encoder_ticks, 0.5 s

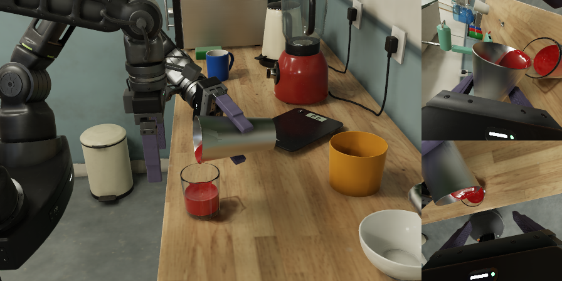R joints -84 13 -79 106 -8 73 7, 434 -199 158, 0 0 -100, 0 -100 0, 110. L joints -11 31 11 109 105 21 -56, 595 -150 154, 49 -80 -35, -15 32 -94, 78. Torso joints 542. Camera 535 -975 590, 0 89 -46, 100 -3 -5
1096,2192,1150,3259,1958,2878,2131,110,1920,2402,2178,3284,3248,2291,1406,78,542

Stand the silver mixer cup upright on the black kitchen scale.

1095,2192,1149,3260,1958,2878,2131,110,1890,2424,2125,3197,2868,2350,1972,68,542
